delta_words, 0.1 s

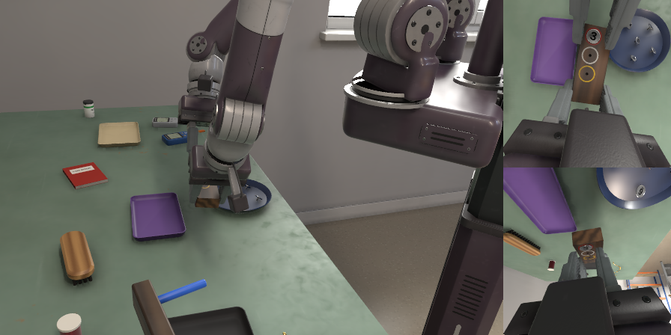R -78 353 747, 2 85 -53, 96 13 25, 28. L -59 387 674, -23 84 49, 96 12 24, 43. Camera 484, 3 44 90, 100 -6 0

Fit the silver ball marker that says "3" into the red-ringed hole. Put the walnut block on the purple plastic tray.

R left 4 up 18 away 18 cw 2 open 3 L left 10 tipnear 1 tipright 1 close 13
